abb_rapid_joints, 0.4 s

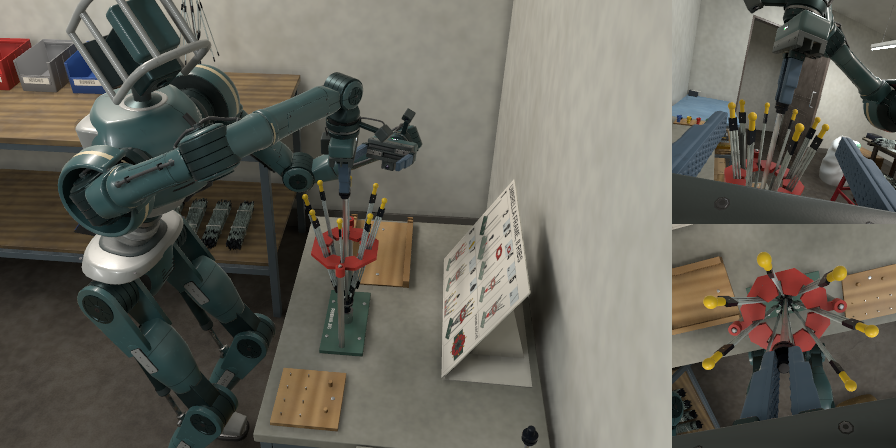R joints 121 9 -103 75 -59 91 52, 473 -1 389, 1 0 -100, 17 -98 0, 11. L joints 39 14 7 74 -63 102 -61, 499 161 360, -14 -96 23, -99 15 1, 100. Torso joints 371. Base. Camera 828 -1162 1149, -25 78 -58, 95 30 -2
T_ROB_R: MoveAbsJ [120.6,9.1,-103.3,74.6,-59.1,90.9,52.2], vmax, fine, tool0;
T_ROB_R: g_MoveTo 10.7;
T_ROB_L: MoveAbsJ [39.1,13.7,6.7,73.9,-62.8,101.7,-60.6], vmax, fine, tool0;
T_ROB_L: g_MoveTo 99.7;
Set_torso [371.5];
Set_base [0.0,0.0,0.0];

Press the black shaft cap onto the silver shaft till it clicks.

T_ROB_R: MoveAbsJ [119.9,8.9,-103.7,74.4,-59.2,90.6,52.0], vmax, fine, tool0;
T_ROB_R: g_MoveTo 0.0;
T_ROB_L: MoveAbsJ [39.4,13.7,6.7,73.6,-62.8,101.7,-60.6], vmax, fine, tool0;
Set_torso [369.9];
Set_base [0.0,0.1,0.0];
